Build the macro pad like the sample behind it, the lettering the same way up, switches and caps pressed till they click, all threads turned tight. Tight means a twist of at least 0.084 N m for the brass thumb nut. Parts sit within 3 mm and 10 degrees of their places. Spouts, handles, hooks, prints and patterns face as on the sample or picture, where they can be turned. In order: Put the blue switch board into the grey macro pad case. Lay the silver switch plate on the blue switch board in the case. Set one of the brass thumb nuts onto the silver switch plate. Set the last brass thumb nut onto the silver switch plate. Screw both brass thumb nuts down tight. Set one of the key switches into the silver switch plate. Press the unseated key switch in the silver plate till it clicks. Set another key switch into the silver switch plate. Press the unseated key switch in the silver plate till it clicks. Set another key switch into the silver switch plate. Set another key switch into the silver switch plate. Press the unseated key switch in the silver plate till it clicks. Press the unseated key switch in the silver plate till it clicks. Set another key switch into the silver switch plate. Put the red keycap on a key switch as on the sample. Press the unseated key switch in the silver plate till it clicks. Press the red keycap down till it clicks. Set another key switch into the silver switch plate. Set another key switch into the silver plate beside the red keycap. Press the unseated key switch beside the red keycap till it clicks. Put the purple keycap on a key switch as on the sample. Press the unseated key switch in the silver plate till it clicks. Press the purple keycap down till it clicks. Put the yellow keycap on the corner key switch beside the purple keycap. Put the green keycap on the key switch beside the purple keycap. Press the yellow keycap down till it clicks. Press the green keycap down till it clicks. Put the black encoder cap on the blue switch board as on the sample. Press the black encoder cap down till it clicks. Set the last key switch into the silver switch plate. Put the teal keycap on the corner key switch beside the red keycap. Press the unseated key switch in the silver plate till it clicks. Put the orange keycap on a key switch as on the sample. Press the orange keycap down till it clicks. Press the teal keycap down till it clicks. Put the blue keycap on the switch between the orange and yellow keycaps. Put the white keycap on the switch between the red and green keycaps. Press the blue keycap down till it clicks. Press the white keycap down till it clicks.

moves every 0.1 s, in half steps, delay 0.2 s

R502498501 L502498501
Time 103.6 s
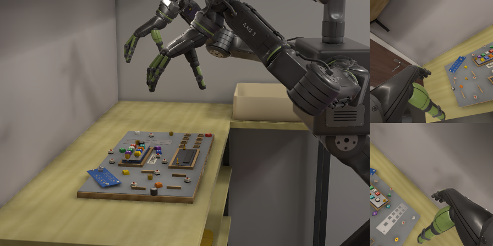C515 R468576736500600500400500494096t515488623i521606624m504606625r487607622l472604602e531569789 L496570606500600500600500505096t515512623i521394624m504394625r487393622l472396602e568565567

hold
R503500497497500500500
R503500490492500501500
R507502482484500500500e503498505
R508502475480500499500e508498512
R510502469474500497500e508500512
R512502461467500496500e507504511
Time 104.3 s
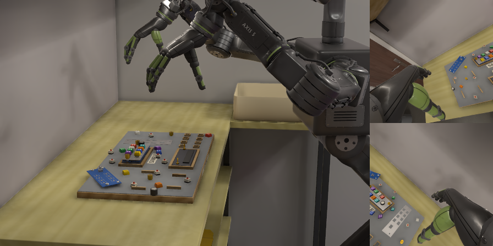C515 R469577732500600492400500494096t515488623i521606624m504606625r487607622l472604602e532569789 L496570606500600500600500505096t515512623i521394624m504394625r487393622l472396602e568565567

R517502454461502494500e511508517
R522500448455504488500e513504519
R528494445449504483500e515504520
R533486444443506478500e516504521
R537480443437508473500e518506523
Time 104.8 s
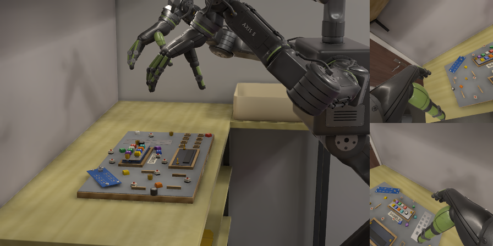C515 R474577718507590457400505495096t515488623i521606624m504606625r487607622l472604602e534570793 L496570606500600500600500505096t515512623i521394624m504394625r487393622l472396602e568565567

R541474445431512464500e521506525
R543464452428514455500e524508528
R538454461423516449500e525510529
R532446472421520439500e527508527
R524440486420522430500e528506526
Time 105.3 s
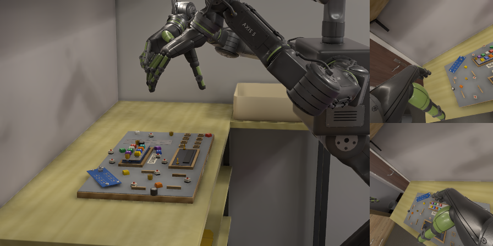C515 R484568702522542412407535493096t515488623i521606624m504606625r487607622l472604602e540571800 L496570606500600500600500505096t515512623i521394624m504394625r487393622l472396602e568565567

R512442502418522424500e529508527
R500440516414522415500e528506526 Le500496500
R495446519417518409500e525504521
R493462512424510410500e512506510 Le500502500
R492470504429504410500e503504503
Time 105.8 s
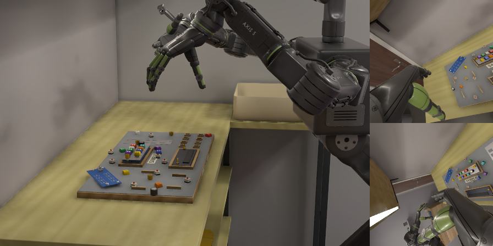C515 R487549701499456410446576463096t515488623i521606624m504606625r487607622l472604602e548573807 L496569606500600500600500505096t515512623i521394624m504394625r487393622l472396602e568564567

R486486504434504408500e500502500 Le500500500
R481506507436504405500e500502500 Le500502500
R478524510439506402500
R477542512444508401500
R480562512448510400500
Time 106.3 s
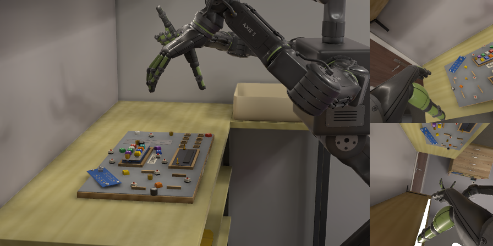C515 R480545704440436452507556417096t515488623i521606624m504606625r487607622l472604602e549573809 L496570606500600500600500505096t515512623i521394624m504394625r487393622l472396602e568565567

R485574511451514399500
R494576513454518402500
R503580513457520404500
R514584512462522408500
R528586510467522412500e502496501
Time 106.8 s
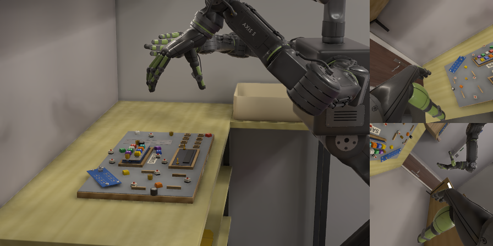C515 R474567709402501482518494402096t515488623i521606624m504606625r487607622l472604602e549574809 L496570606500600500600500505096t515512623i521394624m504394625r487393622l472396602e568565567

R538584511471524416500e502494501
R546580510476526420500e500496500
R556578508482524425500e500494500
R560570509485524430500e502492501
R560558509490524437500e498494499
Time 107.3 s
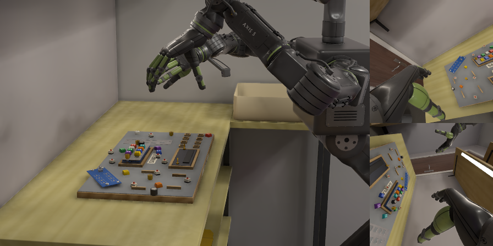C515 R484594712429570493477467408096t515488623i521606624m504606625r487607622l472604602e549573809 L496570606500600500600500505096t515512623i521394624m504394625r487393622l472396602e568565567

R562554510493522442500
R560544509495518449500
R558536509499518455500
R550528508501516462500
R543522507502512470500
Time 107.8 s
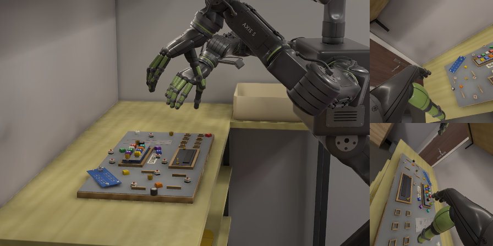C515 R503610715475597497444483419096t515488623i521606624m504606625r487607622l472604602e550572809 L496570606500600500600500505096t515512623i521394624m504394625r487393622l472396602e568565567

R535516508502510476500
R526510506503508481500
R517504504502504488500
hold
hold
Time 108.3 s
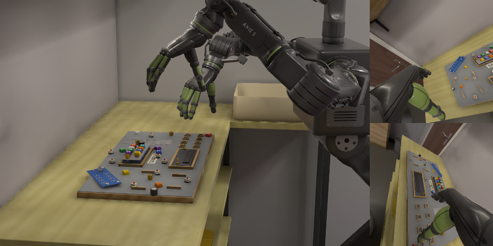C515 R513615717499600500433499426096t515488623i521606624m504606625r487607622l472604602e549572809 L496570606500600500600500505096t515512623i521394624m504394625r487393622l472396602e568565567

R502498501
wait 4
R504498501
hold
R502496501
hold
R502498501
B500501499
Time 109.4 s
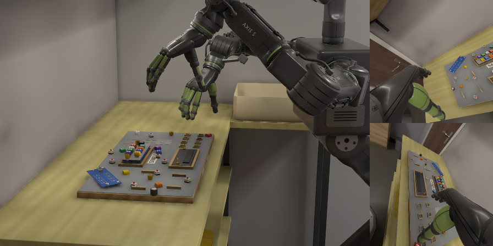C515 R514615717500600500433500426096t515488623i521606624m504606625r487607622l472604602e549572809 L496570606500600500600500505096t515512623i521394624m504394625r487393622l472396602e568565567

B504508493
B510521481
B516535469
B520544462
B522547460
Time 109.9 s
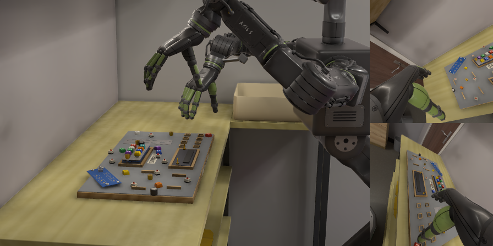C515 R514615717500600500431499427096t515488623i521606624m504606625r487607622l472604602e551572806 L493569607500600499600500503096t515512623i521394624m504394625r487393622l472396602e563565564

B521545461
B516536468
B510522480
hold
hold
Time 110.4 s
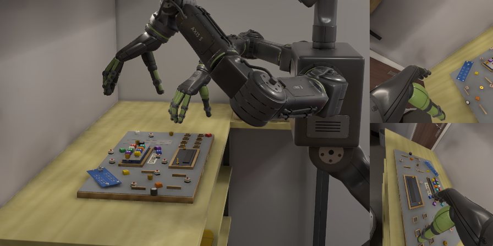C515 R506616704500600501422501438096t515488623i521606624m504606625r487607622l472604602e557572790 L470570598501600500599499489096t515512623i521394624m504394625r487393622l472396602e535565549

hold
hold
hold
hold
hold
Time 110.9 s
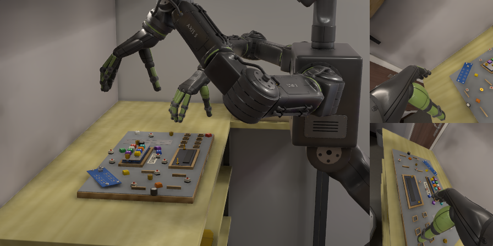C515 R507615706500600500421500439096t515488623i521606624m504606625r487607622l472604602e558572789 L470569600500600499599500487096t515512623i521394624m504394625r487393622l472396602e533565548

hold
hold
hold
hold
Li499500500m500510500r500504501
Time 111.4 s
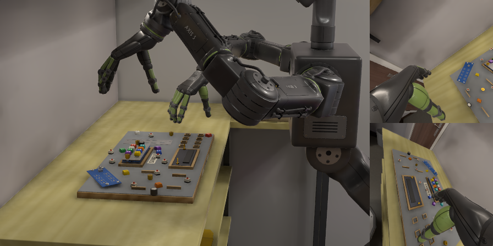C515 R507615705500600500421500439096t515488623i521606624m504606625r487607622l472604602e558572789 L469570599500600500599500487096t515512623i521394624m504394625r487393622l472396602e533565548

Li497500500m500534493r500524499l501512505
Li495500500m501555471r501557481l504543504
Li495500500m502548457r502559455l507562480
Lm502526462r503537450l505549456
Lr501511468l503521457
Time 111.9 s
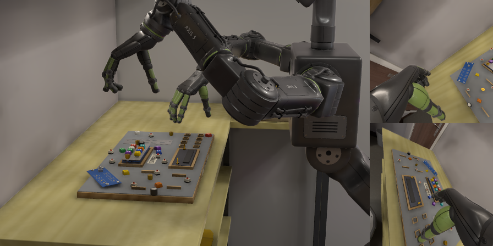C515 R506615705500600500421500439096t515488623i521606624m504606625r487607622l472604602e558572789 L469570599500600500599500487079t515512623i517395624m505442607r488438612l474426609e533565548

Lm500502493l500501476
Lm500500495r500500498l500499493
Lr501500498l500499497
hold
Rm500499500 Lr500499497l501500499
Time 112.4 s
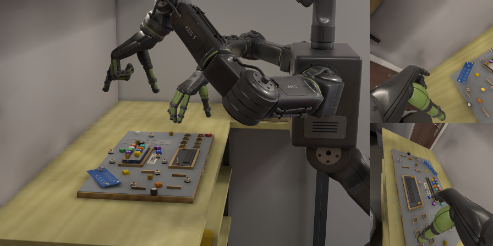C515 R506615705500600500421500439096t515488623i521606624m504606625r487607622l472604602e558572789 L469570599500600500599500487072t515512623i515395624m506456576r490461570l478461561e533565548

Ri498500500m500485500r500492501l500499501
Ri496500500m500453485r500462496l502480507
Ri495500500m501445465r502437471l505448498 Lr500500499
Rm502459453r502447450l507438471
Ri498500500m502483465r502475452l505460452
Rl502487464
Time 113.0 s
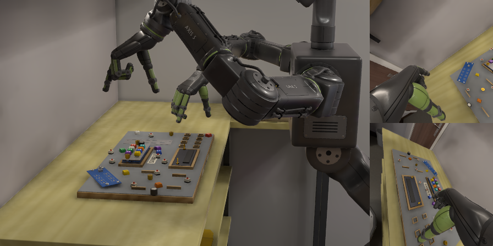C515 R506615705500600500421500439080t515488623i517606624m504561610r487565615l474579609e558572789 L469570599500600500599500487072t515512623i515395624m506456575r490460567l479461560e533565548

Rm501499495l500500483
hold
Rm500500499r501500498l500501497
hold
Rr500500499
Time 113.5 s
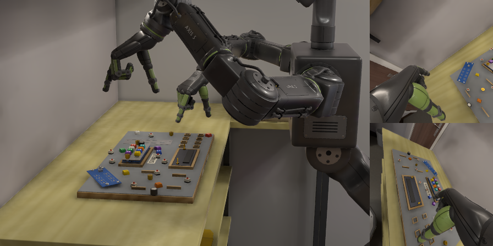C515 R506615705500600500421500439072t515488623i515606624m507544575r490540567l478538561e558572789 L469570599500600500599500487072t515512623i515395624m506456575r490460566l479461560e533565548

hold
Rl501500500
hold
Rt500501500i500499500 Lt500499501i500502501
R499502502500498500500t500512501i500489501 L501512506500498500500t500488502i500517502
R493506505500494500500t500512501i500488501 L495536512500496500500t500488501
R485508508500488500500t500515501i500485501 L490550518500492500500t500487501i500513500
R478508510500484500500t500513500i500486500 L487554525500488500500i500509499
R473508514500482500500t500513500i500487500 L485554534500486500500i500511500
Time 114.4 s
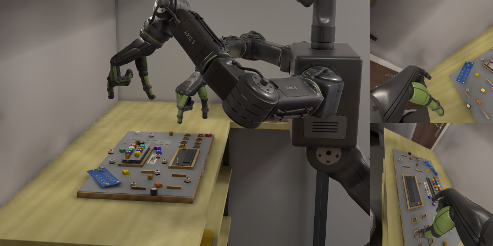C515 R505617705500600500423500436055t515499624i515594625m506544574r490540566l479539560e558573789 L468575601500600499599500490054t515503625i515411626m506456575r490460566l479461560e532566548

R472506515499482502500t500507500i500494500 L482552537501486498500t500497498i500505500
R472506515499480502500t500506500i500496500m500500499r500500499l500500499 L481550539501486498500t500493499i500505500
R470508514500478503500i500496500m499500500r501500500 L481552539498484499500t500490500i500503500
R470508514502478501500m500500501r500500501 L482552537498484499500t500494500i500501500
R470508514500478500500t500499500i500499500m500500501r500500501 L480552536500486500500i500506500m500500499r500500499l500500499
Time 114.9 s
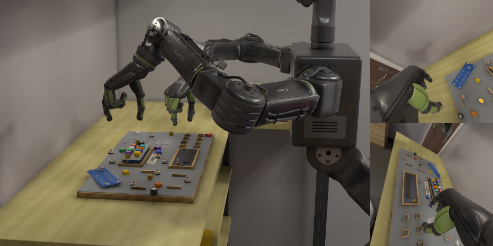C515 R497619709500600500436500423033t515513624i516580625m506544574r490540566l479539559e557575789 L462590610501600500600499503038t515492624i515421625m506456575r490460566l479461560e527571551

R467508514500478500500t500504500i500495500m500500499r500500499 L480550536500486500500t500497500i500501500r500500499l500501500e474512528
R467508514500478500500t500499500i499500500m500500499r500500499l500500501 L480548536500484500500t500496500r499500500l500500501e470512532
R469506516502478501500t500505500i500496500l501500500 L479546537500484500500t500498500i500501500r499500500l500500501e469514537
R467506517500478503500t500501500i500502500m500500501r500500501 L481548539501484498500t500498500i500499500m500500501r500500501e471516538
R466510516500476500500 L482548537501484498500
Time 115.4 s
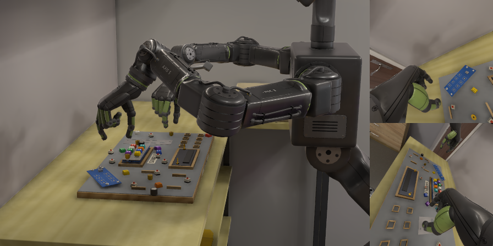C515 R488622713501600500454500411029t515516624i515575625m506544574r490540566l479539559e552577786 L456604620502600500598498518030t515485625i515424625m506456574r490460566l479461560e519575560

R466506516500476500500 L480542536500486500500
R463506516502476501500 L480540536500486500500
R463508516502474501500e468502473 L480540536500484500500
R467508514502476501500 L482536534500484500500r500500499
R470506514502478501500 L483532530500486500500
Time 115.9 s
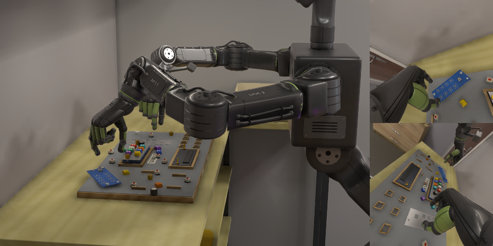C515 R478625717501600500476500403028t515517624i515577625m506544575r490540566l479539559e545581781 L450617630504600501595496532029t515484625i515423625m506456575r490460567l479461560e512580571

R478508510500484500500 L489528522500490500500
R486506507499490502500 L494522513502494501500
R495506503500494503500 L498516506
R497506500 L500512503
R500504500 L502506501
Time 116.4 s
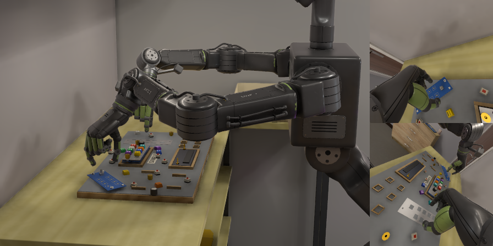C515 R471627720500600499491499400028t515517624i515577625m506544575r490540566l479539559e538582774 L446626637504600501591496541029t515484625i515423625m506456575r490460566l479461560e507583580

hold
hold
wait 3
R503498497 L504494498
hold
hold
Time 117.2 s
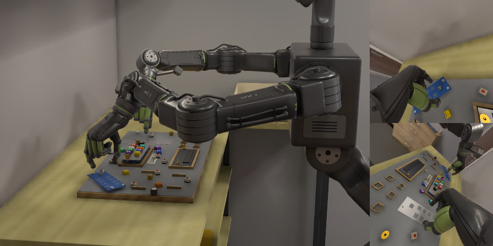C515 R471628721500600499492499400028t515517624i515577625m506544575r490540566l479539559e538582774 L446627637503600502591496541029t515484625i515423625m506456575r490460566l479461560e507585581

hold
R504510498501498498500 L507498480500494500500
R505524497501498496500 L509500461500488500500
R505526497 L512502458500486500500
R501520498 L510502466500490500500
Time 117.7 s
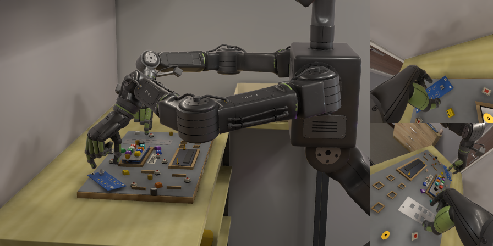C515 R471630720501600500493500400028t515517624i515577625m506544575r490540566l479539559e538583774 L447626634503600502590496544029t515484625i515423625m506456575r490460566l479461560e508584580

R500518500 L507502480500494500500
R503516500 Le502494494
R503512500 L503500500
R503506500
R501504498
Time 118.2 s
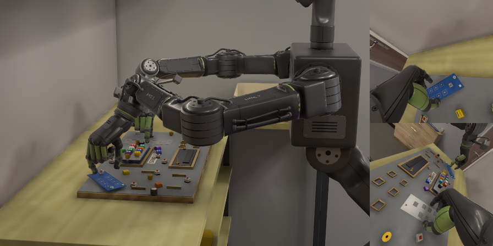C515 R472636720502600500493500400028t515517624i515577625m506544575r490540566l479539559e537586773 L448627628503600502587496550029t515484625i515423625m506456575r490460566l479461560e510585575

hold
hold
R503500500t500505500i500495500 L500510500
R503502500 L499522502502502501500
L502524501
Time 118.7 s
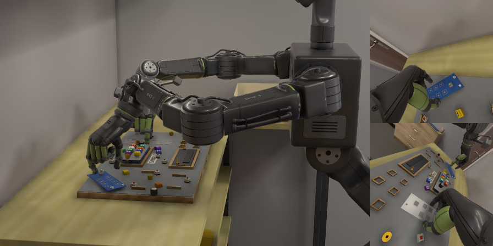C515 R471637720502600500493500400028t515517624i515577625m506544575r490540566l479539559e537587773 L448628628503600502587496550029t515484625i515423625m506456575r490460566l479461560e510584575

R501502498t500505500i500496500 L503518500
Rt500505500i500496500 L501512498
Rt499506500i499495500 L501508498
Rt499507500i499500500 L500506500
hold
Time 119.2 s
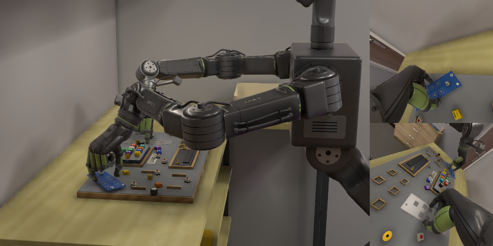C515 R471637720502600500493500400024t516518625i516571626m506544575r490540566l479539559e537587773 L448633629503600502587496549029t515484625i515423625m506456575r490460566l479461560e510587575

R503500497t499508499
R503496497t499509499
R501494498t500508499
R501488498t501505499i501495499m500500499r500500499
R501484498t501508498i501490498m500500497r500500497l500500498
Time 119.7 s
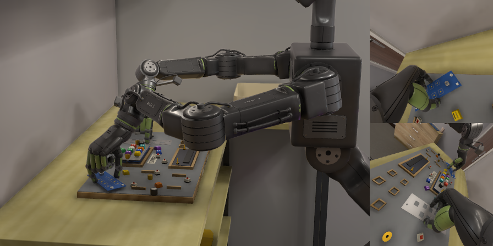C515 R471637720502600500493500400019t514524625i515572626m506544575r490540566l479539559e537587773 L447634629503600502587496549029t515484625i515423625m506456575r490460566l479461560e510588575

R503482500
R503486500t500502501i500498501m500500501r500500501l500500501
Ri499500501
Rt500501501i500499501
Rt500504500i500496500
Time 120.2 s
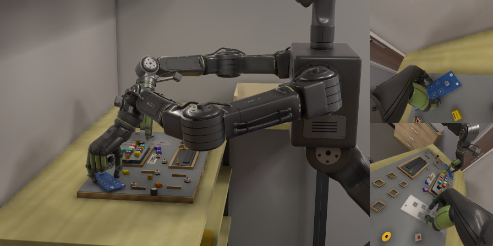C515 R471634720502600500493500400008t515532624i516565625m506543573r490540565l479539559e537585773 L448634629503600503587496549029t515484625i515423625m506456575r490460566l479461560e510588575

Rt500506500i501496500
Ri500495500
Rt499505500i500495500
Rt499505500i500495500
Rt500505500i501495500
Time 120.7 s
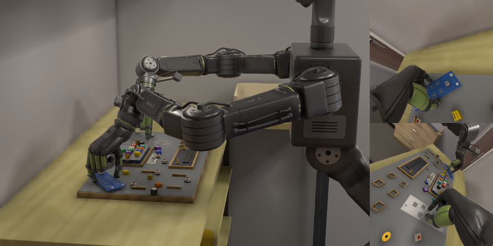C515 R471634720502600500493500400000t515537625i516560625m506544574r490540566l479539560e537585773 L448634629503600503587496549029t515484625i515423625m506456575r490460566l479461560e510588575

R501496498t500488500i499509500e498492499
R501492498t500476500i499521500
R501488498 L503500500t500495500i500505500
R501488496502498501500
R499488494 Lt499500500i500505500
